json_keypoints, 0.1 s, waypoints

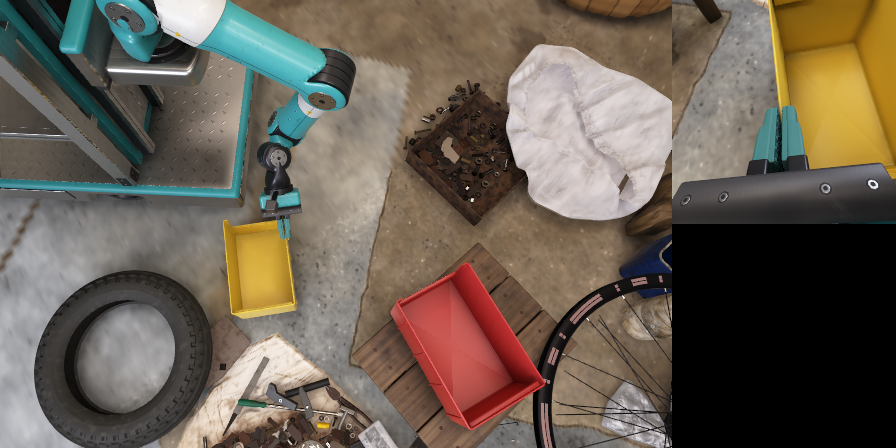R 450 -359 121, 15 -81 -57, -98 -20 3, 3. Camera 579 -689 1229, 0 31 -95, 100 5 1
{"arm": {"points": [432.1, -262.4, 189.3, 461.1, -357.1, 120.5, 438.7, -361.7, 121.2]}}

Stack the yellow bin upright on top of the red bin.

{"arm": {"points": [431.3, -262.9, 190.4, 459.3, -357.5, 121.3, 439.8, -361.6, 121.9]}}
